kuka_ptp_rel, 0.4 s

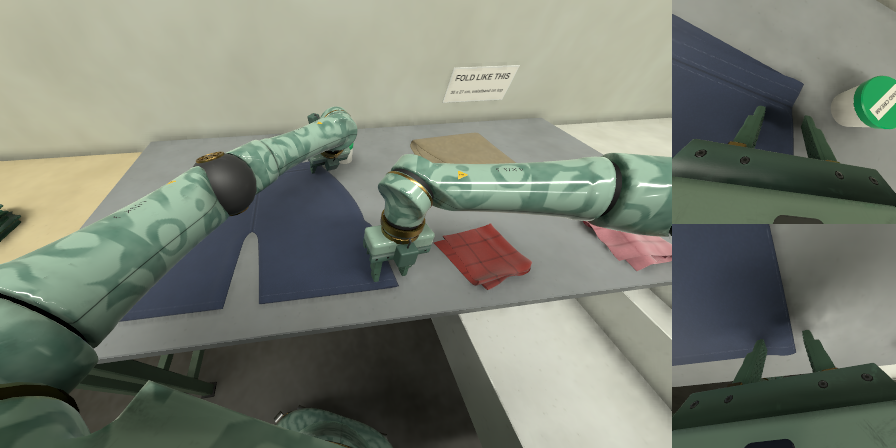R joints 106 16 -105 102 -112 94 29, 435 -31 862, -9 -4 -100, 45 -89 -1, 51. L joints 89 7 -76 36 67 -89 -83, 758 211 862, 43 35 -83, 62 -79 -1, 52. Torso joints 245. Base. Head 14 49. Camera 183 19 1276, 64 16 -75, 25 -97 0

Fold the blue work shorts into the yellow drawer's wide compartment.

R: PTP_REL {A1 -0.18, A2 -0.05, A3 -0.11, A4 -0.03, A5 -0.11, A6 -0.18, A7 0.13}
L: PTP_REL {A1 -0.03, A2 -0.40, A3 -0.07, A4 -0.80, A5 -0.19, A6 0.53, A7 -0.38}
